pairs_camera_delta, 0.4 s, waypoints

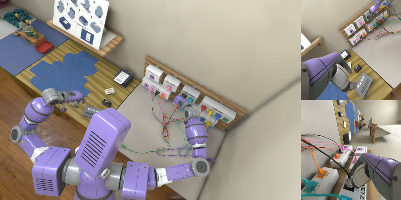R 216 -4 1212, 35 -24 90, -84 -51 19, 0, tips 17 34 125, 17 54 125, 6 43 70, -10 41 62. L -435 28 1081, -9 50 86, -66 62 -43, 15, tips 15 -25 124, 15 -68 125, 6 -43 75, -10 -40 67. Base. Camera 1251, 10 -50 -86

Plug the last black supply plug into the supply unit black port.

R: position x=+5 y=-3 z=+2 rotation rx=+0.3 ry=+0.3 rz=+0.2 grip=+2 thumb thumb_x=-3 thumb_y=+0 thumb_z=+0 index index_x=-1 index_y=+4 index_z=+1 middle middle_x=+0 middle_y=+0 middle_z=+1 ring ring_x=+0 ring_y=+0 ring_z=+0 | L: position x=+1 y=-1 z=+1 rotation rx=-0.1 ry=-0.1 rz=+0.0 grip=+1 thumb thumb_x=+0 thumb_y=+1 thumb_z=+0 index index_x=+1 index_y=+0 index_z=+0 middle middle_x=+0 middle_y=+0 middle_z=+0 ring ring_x=+0 ring_y=+0 ring_z=+0 | base forward=+0 left=+0 turn_left=+0.0
